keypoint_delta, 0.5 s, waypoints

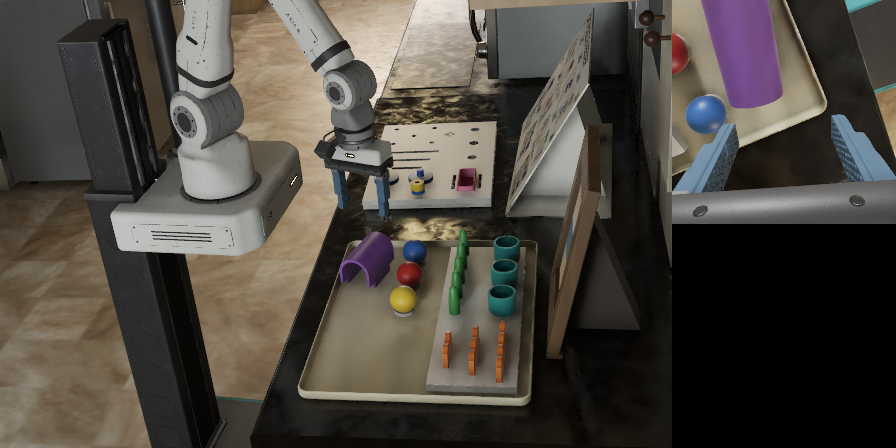R -46 826 1574, 0 100 1, -86 -1 52, 72. Base. Camera 939, -5 48 88, 99 11 0

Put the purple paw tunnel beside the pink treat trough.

R489516438504499502499500494 B500500500
